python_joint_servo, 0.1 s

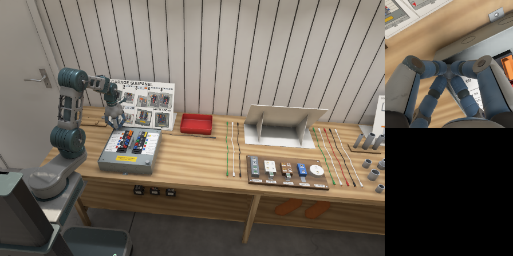R joints 22 -9 23 112 0 45 151, 568 -142 894, 0 0 -100, -96 -29 0, 16, tips 0 -17 157, 17 0 157, 0 17 157, -18 0 157. Torso joints 596. Base. Camera -635 -696 1939, 76 6 -65, 9 -100 1
arm.servo_j([0.385, -0.161, 0.407, 1.957, -0.005, 0.779, 2.631])
arm.gripper.move(0.016)
arm.move_thumb(0.000, -0.017, 0.157)
arm.move_index(0.017, 0.000, 0.157)
arm.move_middle(0.000, 0.017, 0.157)
arm.move_ring(-0.018, 0.000, 0.157)
torso.move(0.596)
base.move(0.000, 0.000, 0.000)

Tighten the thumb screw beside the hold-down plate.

arm.servo_j([0.409, -0.195, 0.398, 1.949, -0.005, 0.796, 2.449])
arm.gripper.move(0.012)
arm.move_thumb(0.000, -0.016, 0.157)
arm.move_index(0.015, 0.000, 0.156)
arm.move_middle(0.000, 0.015, 0.156)
arm.move_ring(-0.014, 0.000, 0.157)
